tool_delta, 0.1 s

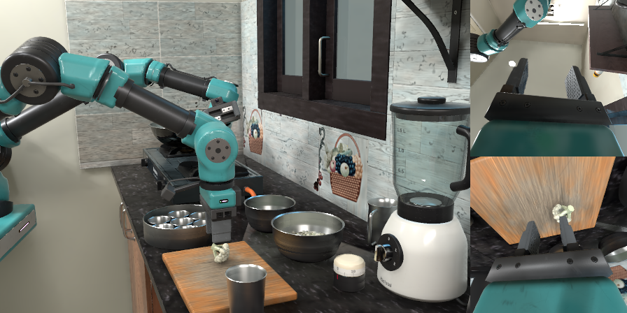R -44 363 968, -1 100 8, -31 -8 95, 37. L -38 146 1265, 7 -19 -98, 96 -26 11, 66. Camera 465, 0 20 98, 100 2 0

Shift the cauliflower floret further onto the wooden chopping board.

R500501500500500500498
